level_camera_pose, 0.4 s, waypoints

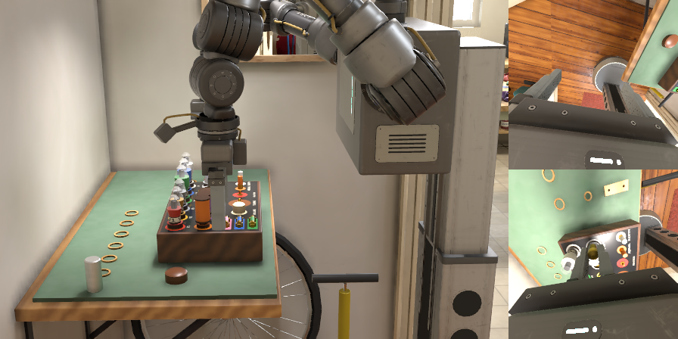R -119 451 1760, 0 100 0, 100 0 1, 17. L -61 370 1022, 0 100 0, -1 0 100, 110. Base. Camera 644, 0 29 96, 100 2 0
R470613690500600500600500501017 L485593506500600500499500600110 B500500500

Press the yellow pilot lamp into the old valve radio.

R469612664500600500600500501000
